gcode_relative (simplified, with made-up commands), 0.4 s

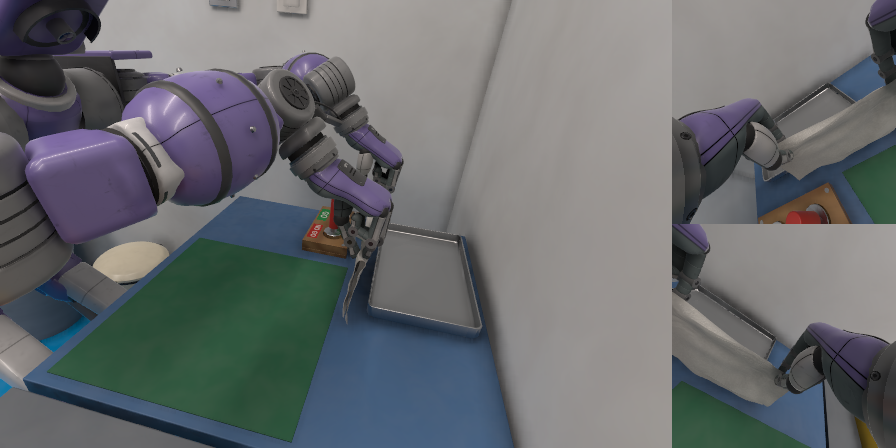R 623 11 132, 11 0 -99, 99 3 11, 0, tips 15 38 124, 16 53 125, 7 45 63, -10 43 56. L 617 191 132, 3 0 -100, -100 -3 -3, 0, tips 16 -39 123, 17 -53 124, 6 -45 63, -11 -43 55. Base. Camera 661 -401 397, -17 86 -48, 97 24 9

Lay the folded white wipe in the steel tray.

T1 G91 G1 X9.8 Y48.6 Z-1.5 A-0.2 B-1.3 C0.0 S0.0
T2 G91 G1 X10.3 Y49.1 Z-2.0 A0.0 B-0.4 C0.0 S0.0
